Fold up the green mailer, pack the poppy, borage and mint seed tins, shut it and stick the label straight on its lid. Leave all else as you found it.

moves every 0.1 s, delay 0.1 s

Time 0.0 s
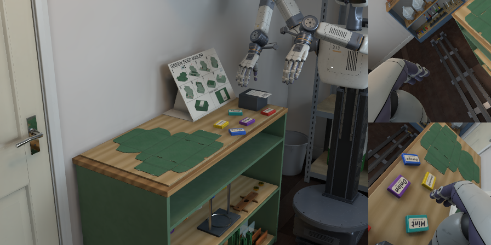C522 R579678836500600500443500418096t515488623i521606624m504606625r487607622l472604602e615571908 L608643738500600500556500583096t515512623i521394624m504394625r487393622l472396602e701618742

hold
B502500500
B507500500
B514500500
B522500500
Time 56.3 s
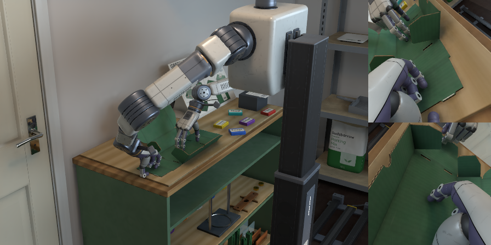C522 R504715731505600503432506427091t515497624i523597625m506608624r490540566l478539559e590647778 L467720674505599509446510417025t517481606i516425608m507457575r490459566l479461560e466624591

Rm501475502 L505505509
Rm501475502 L506505510t499500500
Rm501477501 L506503509501501499500
Rm500479501 L505499507502501498500
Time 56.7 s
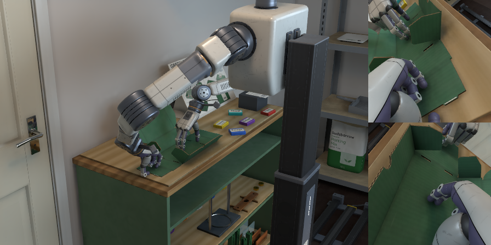C522 R504715731505600503432506427086t515497624i523597625m507599625r490540566l478539559e590648778 L468720675505600508446509416026t516482606i516425608m507457575r490459566l479461560e465624592

L503495505504501497500
Rm499484502 L501489504505500496500
Rm499487502 L502484504506500496500
Rm499491502 L504481507507500495500t500498500
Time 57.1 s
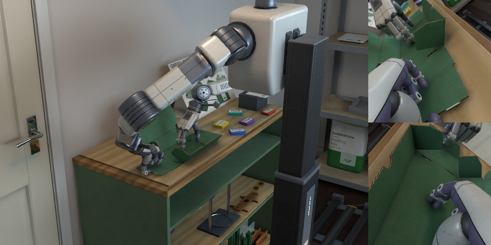C522 R504715731506600504433507426081t515497624i523597625m507588625r490540566l478539559e590648778 L469716677509599514446517418027t516483607i516425608m507457575r490459566l479461560e466624590

Rm500495502 L507479512507500495500
Rm500500503 L510478516508500494500t500497499e501499497
Rm500506503 L504482508508500494500e502498495
Rm500510503 L491491490506500496500t500500499
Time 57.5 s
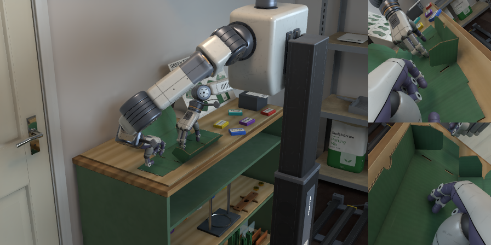C522 R505715731507600504433507426079t515497624i523598625m506582625r490540566l478539559e590647778 L472708681516596524447529420025t516481606i516425608m507457575r490459566l479461560e467624588

Ri501498501m500512503 L483503478504500497500t500501500
Rm500515503 L484517477504500497500
Rm501518503 L489526484504500497500
Ri501497501m501521502 L495529495
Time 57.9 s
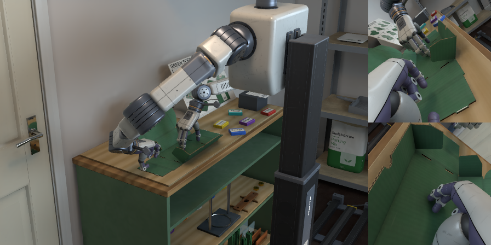C522 R505715732507600504432508427079t515497624i523599625m506583625r490540566l478539559e590647778 L467711674519594530449535422025t516481606i516425608m507457575r490459566l479461560e470625585

Rm501523502 L503523507501500499500
Ri500496501m500526501 L509512518
Rm500528500 L512499520501500499500e497503507
Rm500530499 L512491519503501497500m499499500
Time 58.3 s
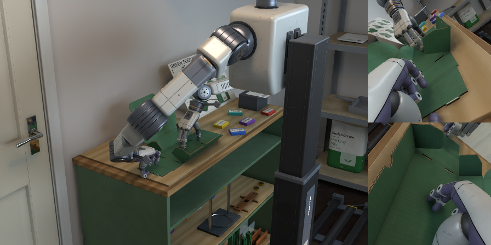C522 R505715732507600505432508427080t515497624i524598626m506585625r490540566l478539559e590647778 L468717676520593531449537422027t517483607i516425608m507457575r490459566l479461560e472631588

Ri500496500m501532498 L508480516504500497500t500499500
Rm501532498 L507472515505500497500
Rm501530498 L510468516505500497500
Rm501527497 L511467520505500497500
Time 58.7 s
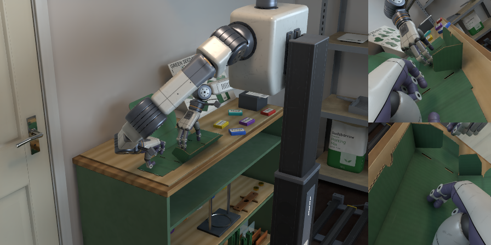C522 R505715732506600504432507427085t515497624i524596625m506596624r490540566l478539559e590647778 L474707684524590537450544425026t516482607i516425608m506456575r490459566l479461560e471629588

Rm501524498 L514469525503500497500
Rm501520498 L517474530e491494508
Rm500511499 L521479535e489496515
Ri500502500m500494502 L523485538499500501500
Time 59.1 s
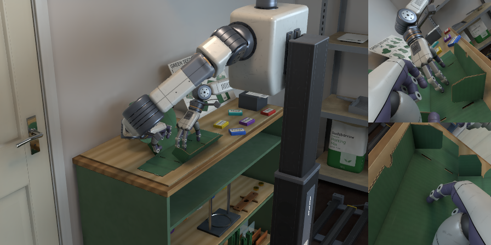C522 R505715732506600503432507427094t515497624i524593625m507618622r490540566l478539559e590647778 L480696694526588539451547426026t516482607i516425608m506456575r490459566l479461560e469627589

Ri500503500m499482503 L525494539498500501500
Ri500504500m500481502 L526502540498500501500
Ri500506500m500480502 L515496524500500500500
Ri500507500m500482502 L496479497503500498500e498490490
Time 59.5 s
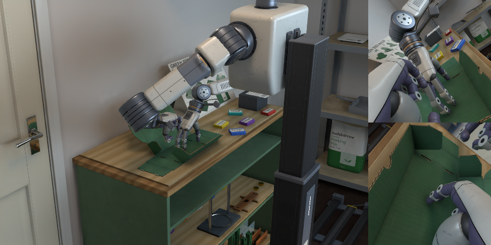C522 R505715732507600503433507426087t515497624i523592626m507606624r490540566l478539559e590647778 L491694710525590537451545425026t516482607i516425608m506456575r490459566l479461560e464629601

R504501502i500508499m499484502 L483469478502500499500
R504483501i500508498m499486501 L482470475498500501500
R502463501i500503499m500489501 L488478483493500505500
R499447502i500499500m500502500 L494485491488500508500
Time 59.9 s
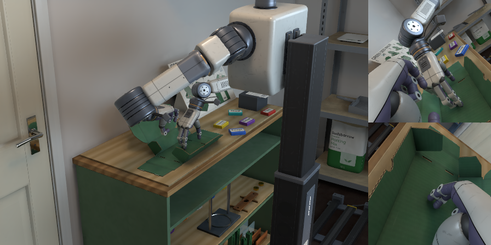C522 R506708732509599505433510427083t515497624i524600625m506589625r490540566l478539559e590645780 L485682701523591535450542424026t516482607i516425608m506456575r490459566l479461560e462619593

R501457501m500507500 L498492497489500507500
R501476501i500498500m500507500 L498496499
Rm500504500
Ri500499500
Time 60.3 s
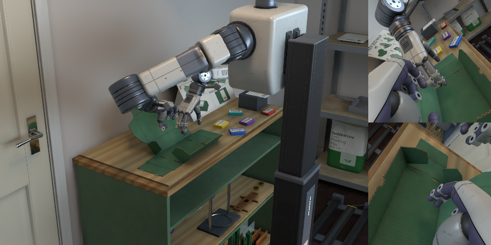C522 R506696732510599506433511427085t515497624i523598625m506596625r490540566l478539559e589642783 L484680700517595526448531421026t516482607i516425608m506456575r490459566l479461560e459613594

hold
hold
hold
R500501501 L502500501
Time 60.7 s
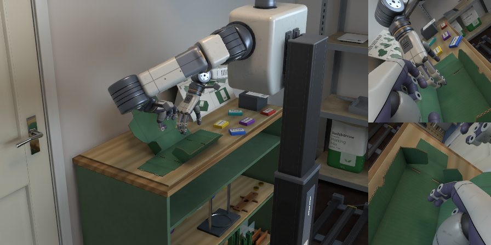C522 R506696732510599506433511427085t515497624i523597625m506597625r490540566l478539559e589642783 L484680700517595526448531421026t516482607i516425608m506456575r490459566l479461560e459613594

R500501501 L503500500
hold
hold
hold
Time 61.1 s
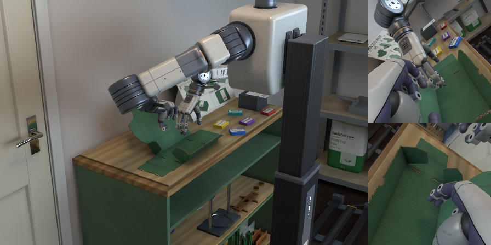C522 R506697733510599506433511427085t515497624i523597625m506597625r490540566l478539559e589642783 L485680700517595526448531421026t516482607i516425608m506456575r490459566l479461560e459613594

R500516500 L490513484496500502500
R499532500 L479525468493500504500e504494487
R499541499 L473533459492500505500
R498539500 L473533459492500506500
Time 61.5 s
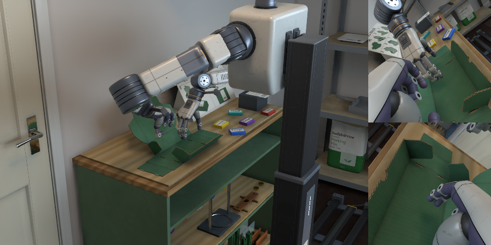C522 R506707733510599506433511427085t515497624i523597625m506597625r490540566l478539559e589645781 L478688690513597519447523419026t516482607i516425608m506456575r490459566l479461560e460611590

R499530500 L476535462492499506500
R500520500 L478536466492499505500
R500513500 L484536475494500503500
R502513501 L490536485
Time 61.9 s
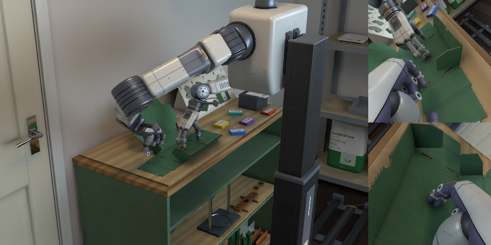C522 R505715732509599505433510427084t515497624i523597625m506595624r490540566l478539559e589647778 L469702676506599509446511417026t516482607i516425608m506456575r490459566l479461560e463613586

R502513502501501498500m500503501 L495536495e501516510
Rm500505502 L498535500
Rm500506502 L498531502
Ri500501500 L500525502
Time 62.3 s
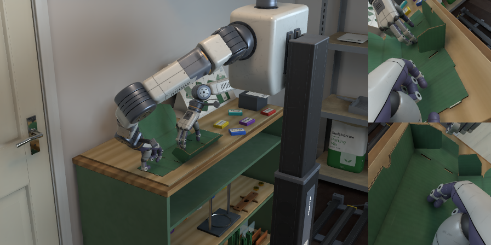C522 R505715732507600503432507427083t515497624i524596625m507594624r490540566l478539559e590647778 L469715674506599509446511417026t516482607i516425608m506456575r490459566l479461560e463618589

Rm499507502 L500517502
Ri500502500m499508503 L500511503
Rm499509503 L501506505
Rm499509503 L503505508500500500500
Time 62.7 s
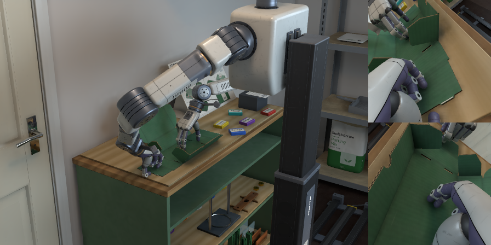C522 R505715732506600504432507427084t515497624i524597625m506594624r490540566l478539559e590647778 L469720674506599509446510416026t517482606i516425608m506456575r490459566l479461560e464623592

Rm499511503 L505505510
Ri500499500 L506505511t499499500
Rm500513502
Rm500514502
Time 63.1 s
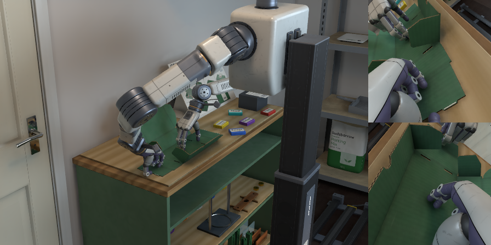C522 R505715732506600504432507427084t515497624i524597625m506593625r490540566l478539559e590648778 L470720677504600508446509416027t516482607i516425608m506456575r490459566l479461560e463623594

Rm500515501
Lt499498500
Rm499516501
Rm499517501 L502504504
L502502505502501498500
Rm499517501 L502499505
L501496505503500497500t500497500
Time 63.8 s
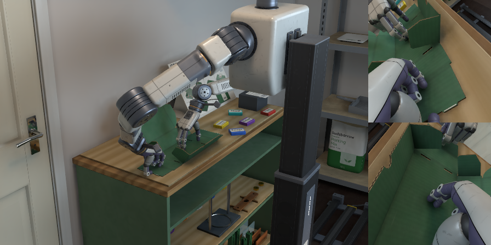C522 R505715732506600504432507427084t515497624i524597625m507594625r490540566l478539559e590647778 L470720677505600509446510417028t516483607i516425608m506456575r490459566l479461560e464623593

Rm499518500 L501493505504500497500t500496499
L502490505504500497500
Rm498519500 L503486507505500496500t500495498
L504483509506500495500t500494497
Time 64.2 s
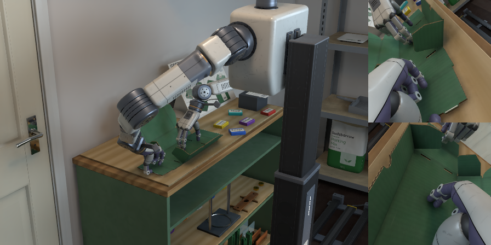C522 R505715732506600504432507427084t515497624i524597625m507594625r490540566l478539559e590647778 L471717677507599513446515417029t516484608i516425608m506456575r490459566l479461560e465623591

Rm498520500 L507481513507501494500e502499496
L510481517508501494500t499493496e501500498
L510485517507501495500t499493497
Rm499521499 L509494514t500493497
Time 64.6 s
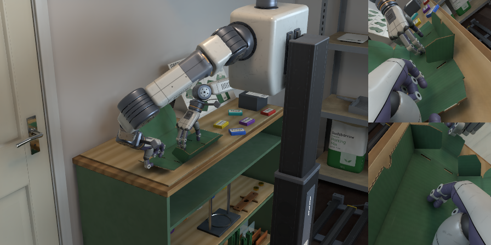C522 R505715732506600504432507427084t515497624i524597625m506594625r490540566l478539559e590647778 L472710679513597521448524418028t517483607i516425608m506456575r490459566l479461560e465622589

Rm499522499 L505502510502500498500t500496498
L503505506501500498500t501499500
L501506504
Rm499520499 Lt500503502
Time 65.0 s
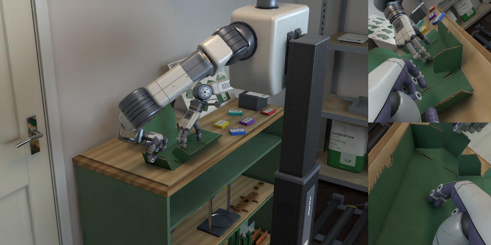C522 R505715732506600504432507427085t515497624i524597625m506596625r490540566l478539559e590647778 L474707682514596524448528419020t516476603i516425608m506456575r490459566l479461560e466622588

Lt500504503
Lt499505503
L497504498501501498500t499506503
L490501488503501497500
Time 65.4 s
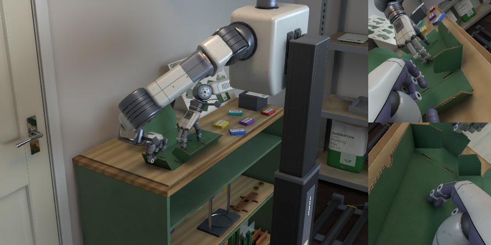C522 R505715732506600504432507427085t515497624i524597625m506596625r490540566l478539559e590647778 L474707682515596525448529419023t516478605i516425608m506456575r490459566l479461560e466622588

L484506481504500496500t500504502
L482516477504500497500t500501501
L487526483504500497500t501499500
L493529493503500498500e505517510
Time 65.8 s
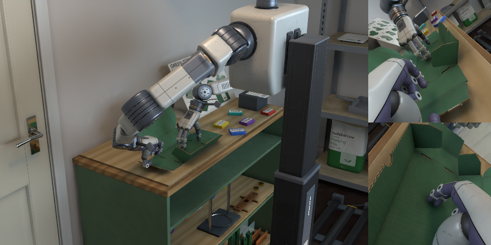C522 R505715732506600504432507427085t515497624i524597625m507597625r490540566l478539559e591647778 L469709676518594529449534421028t516483607i516425608m506456575r490459566l479461560e469623585

L497523500502500498500t500499499
L498512502
hold
hold
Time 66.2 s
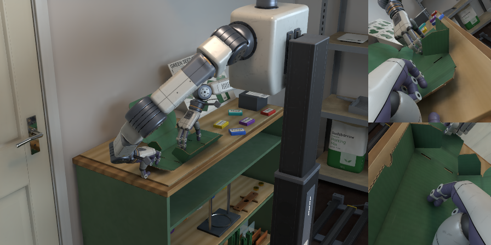C522 R505715732506600504432507427085t515497624i524597625m507597625r490540566l478539559e590647778 L468717674520593532450538422026t516482606i516425608m506456575r490459566l479461560e470629588

hold
L504501510
L511498519
L514492523502500498500t500499500
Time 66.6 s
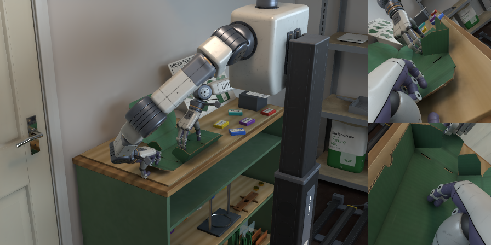C522 R505715732506600504432507427085t515497624i524597625m506597625r490540566l478539559e590647778 L470717676520593531449537422027t516482606i516425608m506456575r490459566l479461560e470629589

L509485518503500498500
L507477515504500497500
L507472514505500497500
Rm498519499 L509470518505500497500e495491497
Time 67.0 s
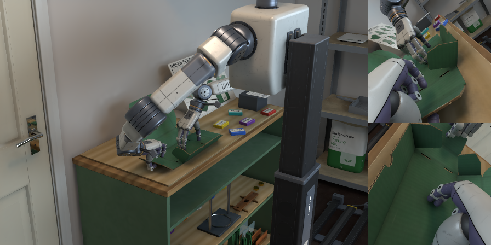C522 R505715732506600504432507427085t515497624i524597625m507597625r490540566l478539559e590647778 L475710683522591535450542424026t516482607i516425608m506456575r490459566l479461560e470628588

L511471522504500497500
L515472528
Rm498519500 L518476532
L521482536
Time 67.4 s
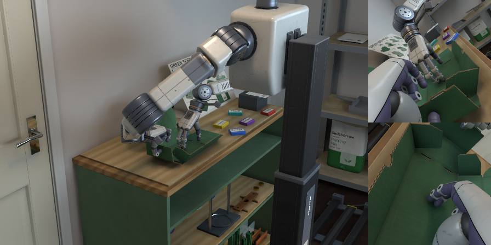C522 R505715732506600504432507427085t515497624i524597625m506596624r490540566l478539559e591647778 L480699691525589539452546426026t516482607i516425608m506456575r490459566l479461560e468626589

L523489540499500500500e487501527
L524498541498500501500
Rm498519500 L521502538
L507491514501500499500
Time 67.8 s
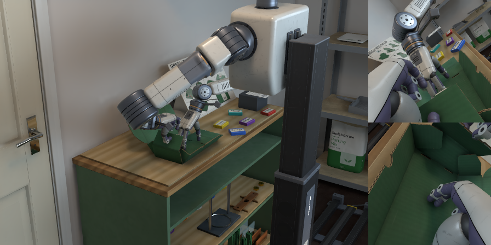C522 R505715732506600504432507427085t515497624i524597625m506596625r490540566l478539559e590647778 L489693706524589538451545425026t516481607i516425608m506456575r490459566l479461560e463626599

R500509501 L489475488503500498500
R500494500 L481470474500499499500
R499476500 L484474478496500502500e491468482
R498456500m500501499 L490481487490501506500
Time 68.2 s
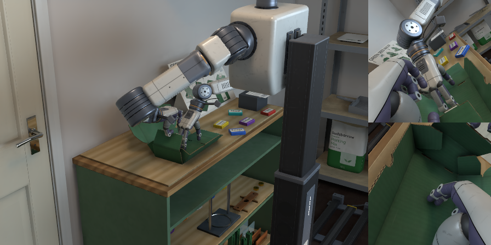C522 R506713732508600505432509427093t515497624i524597625m504612625r490540566l478539559e590646779 L488685704524589538452545425026t516481606i516425608m506456575r490459566l479461560e461619594

R500447502m502487500 L494487494487500508500
R502463501m502485500 L499494498491500506500
Rm501489500
hold
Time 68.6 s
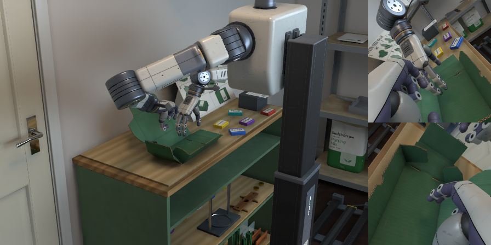C522 R506696733510599506432511427087t515497624i524597625m506601625r490540566l478539559e589642783 L486680701517595526448531420026t516481606i516425608m506456575r490459566l479461560e456609597

hold
hold
hold
L501500501
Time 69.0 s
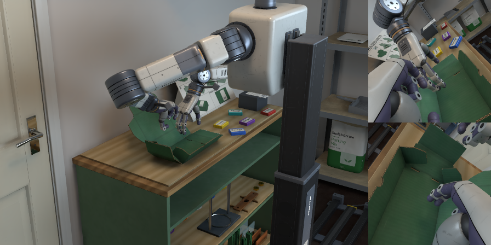C522 R505696732511599506432512427086t515497624i524597625m506598625r490540566l478539559e589642783 L485680701517595526448531420026t516481606i516425608m506456575r490459566l479461560e456609597

Lt501502504i500496506m500501504
Lt502509513i501487515m499496522
Lt502520516i504477516m499472543
Lt497525512i506476509m500448544
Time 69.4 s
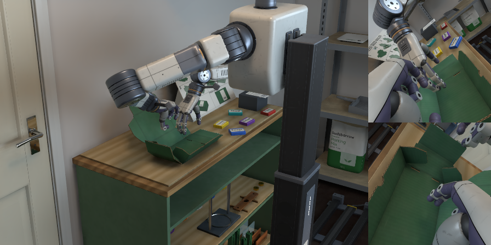C522 R505696732510599506432511427086t515497624i524597625m506598625r490540566l478539559e589642783 L486680701517595526448531420036t518487615i516415619m505456589r490459566l479461560e456609597

Lt498521504i506484502m501448527
Lt499511501i504496501m501465509
Lt500504500i502498500m501482500
R500500500 Lt499502500
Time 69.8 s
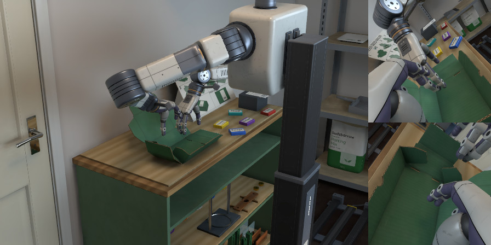C522 R505696733510599506432511427086t515497624i524597625m506598625r490540566l478539559e589642783 L486680701517595526448531420096t516510623i523395624m506402626r490459566l479461560e456609597

Rt500502500i500498500m500498500 Lt499498500i500501500m500500499
R504500502499504501500t500514500i500488500m500487500 L502502502497499501500t500488501i500511501m500512500
R510501506498512502500i500488500 L504505506494497502500t500485501i500513501
R515501508496518503500t500513500i500488500m500488500 L505506510492496504500t500486500i500512500m500512500
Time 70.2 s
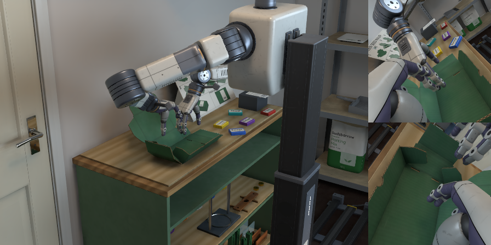C522 R506696733510599505431511429079t515500624i524593625m506594625r490540566l478539559e590642783 L486681701517595525448530420094t515507624i523399625m506399625r490459566l479461560e456609597

R516501509496520504500t500512500i500488500m500488500 L506507511491496504500t500493500m500501500
R516501509496519504500t500511500i500488500m500488500 L506507511491497504500t500491500i500505500m500506500r500500499l500500499e487482533
R516502509496520504500t500503500i500499500m500499500 L505508510491496504500t500497500i500505500m500505500r500501500l501500500e489483534
R515501508496520504500t501513498i499494499m500495499r500500498l501500499 L504507510491496504500m500505500e492488531
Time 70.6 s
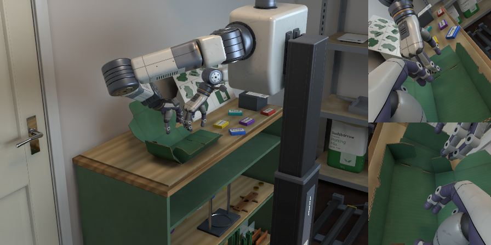C522 R513697736505600497413503451042t515518624i524575625m506576625r490540566l478539559e607642783 L488684705510599513452516414066t515491624i523412625m506410625r490460566l479461559e449601612

R516502508496520503500t500502500i500497500m500497500r499500500l501500500 L505508510491496504500t500495500i500503500m500502500
R516501508496519503500 L505508509491496504500t500501500i501500500m500501500
R516502508496519503500t500503500i500497500m500498500 L505508509491496504500r500499500
R516501508496519504500t501516496i499492498m500493498r500500497l500500498 L504508508491496504500
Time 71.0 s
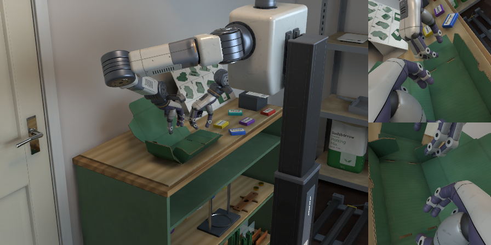C522 R518697739500600491404498474036t515522624i524573625m506573625r490540566l479539559e617641781 L490687708505600502455504411059t515489624i523415625m506414625r490460566l479461560e448601620

R516502508496520504500t500499500i500501500m501500500r501500500l500500501 L504509508492496504500
R516502508497520504500i500503501m500501501l500500501 L504513507493496503500
R516502507497520503500r500500502 L504518507495498502500
R516501507496519503500 L503523505497499501500
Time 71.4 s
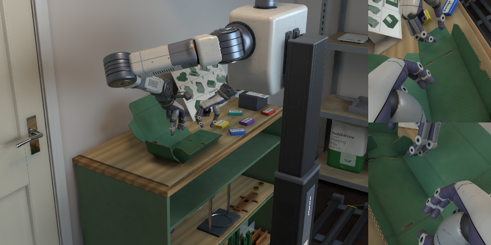C522 R525698742490599487401491505033t515524624i523572625m506572625r491540566l479539560e633641772 L491692711500599490461491408062t515491624i524414625m506414625r490460566l479461560e449605629

R516501508496520503500e527500476 L502527503
R515502508496519503500e526502472 L501530501
R515502507496520504500e526504466 L499530500
R516502507496520504500e525505461 L500530500
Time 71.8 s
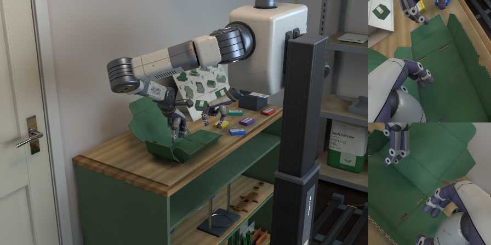C522 R530698745483597485405488529036t515522624i523573626m506572625r490540566l479539560e641641765 L492701713499599488461489408062t515491624i524414625m506414625r490460566l479461560e451611632

R517502507497520503500 L500530500
R513512504498515502500 L500526500
R507529498 L500520500
R498536493 L499514500
